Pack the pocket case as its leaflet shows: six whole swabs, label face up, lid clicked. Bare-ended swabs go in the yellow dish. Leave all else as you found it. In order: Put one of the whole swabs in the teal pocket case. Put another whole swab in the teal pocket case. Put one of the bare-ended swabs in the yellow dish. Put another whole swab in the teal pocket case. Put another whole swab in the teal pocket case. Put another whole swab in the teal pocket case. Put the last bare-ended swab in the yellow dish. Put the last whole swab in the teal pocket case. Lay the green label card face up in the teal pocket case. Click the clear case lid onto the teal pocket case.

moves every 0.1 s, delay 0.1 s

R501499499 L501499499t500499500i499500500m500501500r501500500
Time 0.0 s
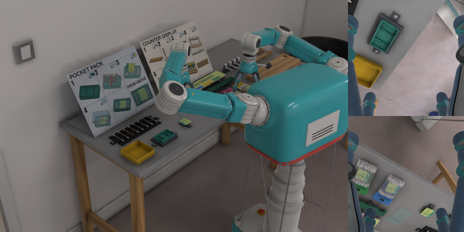C533 R585751705501600500419501442126t500427623i572500623m500572623r428500623e629716759 L509747670500600499581500558126t500573623i573500623m500427623r427500623e500706600

R507499501e506495504 L500501505500499500500t500491500i491500500m500509500r509500500
R516499505e514491510 L500503513500497500500t500488500i488500500m500512500r512500500
R527498510e522491516 L500507524500495500500t500489500i489500500m500511500r511500500
R537498512e529492520 L499510532500494500500t500492500i489500500m500511500r511500500
R543499514e537487521 L499512539500492500500t500494500i489500500m500511500r511500500
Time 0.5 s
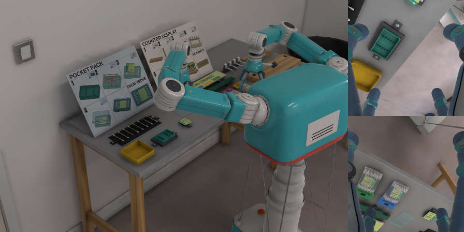C533 R593751708500600500418500442126t500427623i572500623m500572623r428500623e635713763 L508750677500600499578500562107t500560623i560500623m500440623r440500623e498706605

R547499515e541490521 L499514545501490500500t500495500i489500500m500511500r511500500
R546499515e540498520 L499516549501490500500t500495500i489500500m500511500r511500500
R542499513e537500516 L498517552501489500500t500494500i489500500m500511500r511500500
R534499511e532500512 L498518553501489501500t500492500i489500500m500511500r511500500
R524498507e522502508 L499517552501489501500t500491500i488500500m500512500r512500500
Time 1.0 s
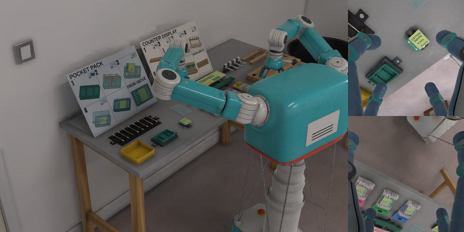C533 R618751717500600500418500442126t500427623i572500623m500572623r428500623e659710775 L507760707500600499564500577080t500550624i543500624m500457624r457500624e495711636

R514499504 L499516551501489500500t500491500i488500500m500512500r512500500
R505499501 L498516549501490500500t500492500i488500500m500512500r512500500
L498515543501491501500t500489500i487500500m500513500r513500500
L499512537500492501500t500488500i487500500m500513500r513500500
L499508529500494500500t500487499i487500499m500513499r513500499
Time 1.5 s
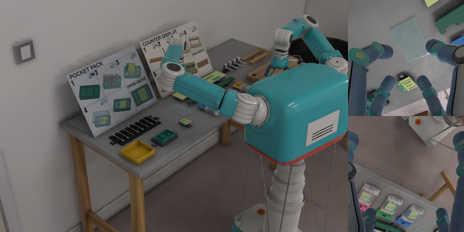C533 R622751718501600500418501442126t500427623i572500623m500572623r428500623e662711776 L506769732500600499548501588047t500535624i525500624m500475624r475500624e502716660

L500505521501496500500t500487499i486500499m500514499r514500499
L500503511t500487500i494500500m500506500r506500500
L500500504501499501500t500488500i495500500m500505500r505500500
Lt500489500i497500500m500503500r503500500
Lt500493496i485500493m500515493r515500493
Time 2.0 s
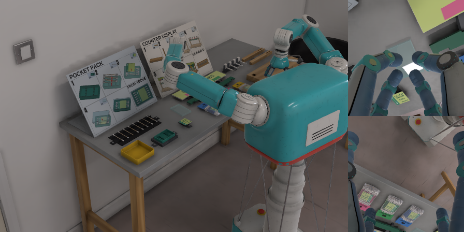C533 R622751718501600500418501442126t500427623i572500623m500572623r428500623e662711776 L505771738500600500545500590019t500518623i515500624m500485624r485500624e505718666

L501498499500500500500t500497500i498500500m500502500r502500500
Lt500493496i489500494m500511494r511500494
R501498499 Lt500485492i481500487m500520486r519500487
L500499499t500501500i499500500m500501500r501500500
R501498499 Lt500503502i501500501m500500501r499500501
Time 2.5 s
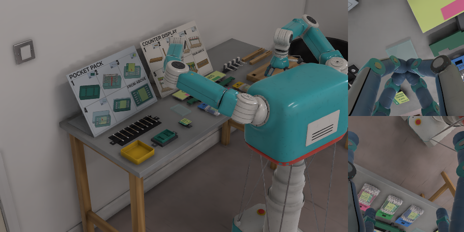C533 R622751718501600500418501442126t500427623i572500623m500572623r428500623e662710776 L506771738500600500545500589002t500508620i506500620m500493621r494500620e505718666

R501498499 Lt500505503i506500503m500496502r494500503
Lt500499500i498500499m500504498r502500499
Lt500500501i504500501m500497501r496500501
Li503500501r497500501
B500500505
B499500512
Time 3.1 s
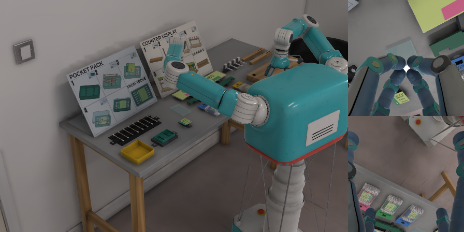C533 R622751718501600500418501442126t500427623i572500623m500572623r428500623e662710776 L505771738500600500545500590009t500512623i511500622m500489623r489500622e505718666

B498500522
B497501530
L500498498 B497502537
B496503545
B495504552
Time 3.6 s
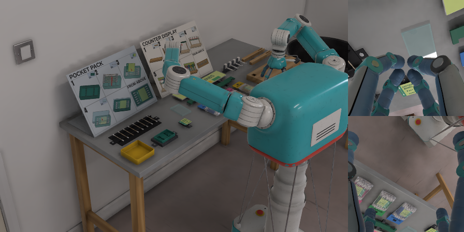C533 R617751716501600500425500434126t500427623i572500623m500572623r428500623e653710778 L499771724500600500535500594010t500512623i512500623m500488623r488500623e505718655

R500499499 L500499499 B495506558
B495508565
B494510571
B493512577
L501498499 B493514582
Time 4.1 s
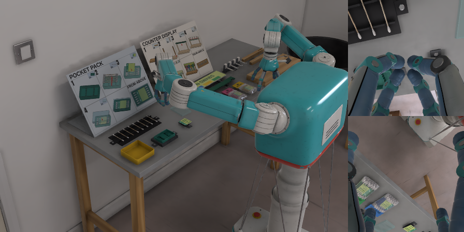C533 R606751710501600500443501418126t500427623i572500623m500572623r428500623e624710779 L490771689500600500512500599010t500512623i512500623m500488623r488500623e513718621

R499499499 B493517586
L500499499 B493519591
B494522594
L500499499500499500500 B495525596
R500499500500499500500 B496527596
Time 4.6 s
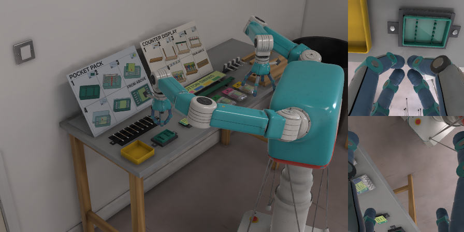C533 R597751701501600500465501406126t500427623i572500623m500572623r428500623e600710773 L489771651500600500486500599010t500512623i512500623m500488623r488500623e527718594

B497530597
B498533591
B499536582
B499538572
B499542561
